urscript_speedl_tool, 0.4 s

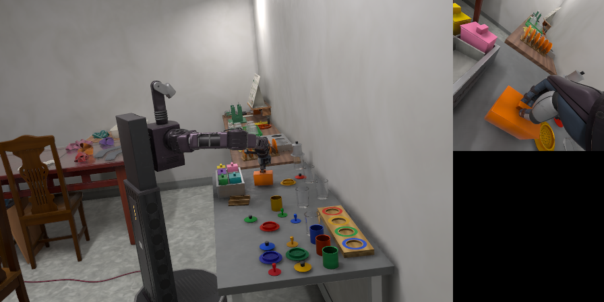R 117 661 2035, -4 100 4, 21 -3 98, 7, tips 12 28 105, 20 48 106, 5 49 105, -8 36 48, -18 35 43. Base. Camera 752, -3 25 97, 99 11 0

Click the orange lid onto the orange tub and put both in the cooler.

speedl(in_tool([0.085, 0.005, -0.163, 0.04, 0.02, -0.85]), a=5)
rq_move(255)
set_thumb([0.000, 0.000, 0.000])
set_index([0.000, 0.000, 0.000])
set_middle([0.000, 0.000, 0.000])
set_ring([0.000, 0.000, 0.000])
set_little([0.000, 0.000, 0.000])
set_base([0.000, 0.000, 0.000])
